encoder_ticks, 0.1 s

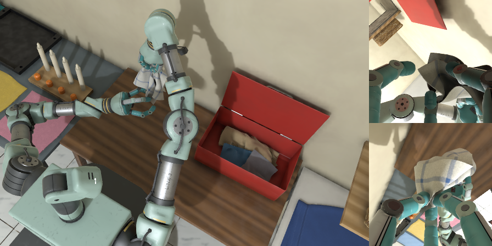R joints 120 -8 -71 38 150 -136 -78, 548 84 374, 15 20 -97, -99 -4 -16, 3, tips 0 -9 148, 6 6 148, -9 7 149. L joints 47 50 -57 119 44 12 -75, 511 66 227, 44 -83 35, 88 47 1, 48, tips 0 32 147, 28 -16 147, -28 -16 147. Torso joints 244. Base. Camera -84 -304 1232, 49 18 -85, 49 -87 10
3413,1957,1237,2484,3755,503,1156,3,0,-9,148,6,6,148,-9,7,149,2584,2619,1403,3401,2554,2188,1200,48,0,32,147,28,-16,147,-28,-16,147,244,0,0,2048

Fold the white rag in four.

3413,1957,1237,2484,3755,503,1155,17,0,12,136,-18,-10,130,15,-8,131,2583,2613,1408,3402,2558,2178,1199,38,0,27,147,24,-14,147,-23,-13,147,244,0,0,2048
